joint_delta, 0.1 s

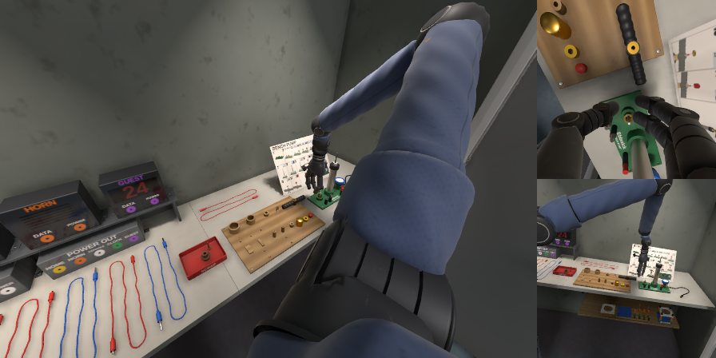R joints 10 121 -56 102 -42 20 136, 343 -910 94, 1 -2 -100, 74 -68 2, 23, tips 0 -23 177, 15 22 178, -15 21 178. Torso joints 656. Base. Head -57 33. Camera 99 -84 701, 45 -70 -55, -84 -54 0

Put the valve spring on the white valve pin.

R481496550531479484494501t500500499i500500500m500499499 T498 B500500500
